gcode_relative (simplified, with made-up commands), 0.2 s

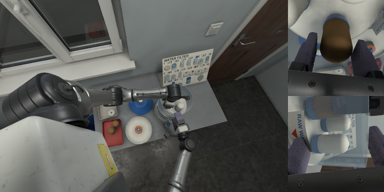R 445 85 1032, 27 95 -17, 5 17 98, 94. L 456 194 1032, 0 0 -100, -66 -75 0, 56. Base. Head 60 69. Camera 188 49 1820, 18 31 -93, 87 -50 0

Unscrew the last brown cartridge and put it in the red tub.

T2 G91 G1 X0.0 Y0.0 Z0.0 A0.0 B0.0 C0.0 S61.2
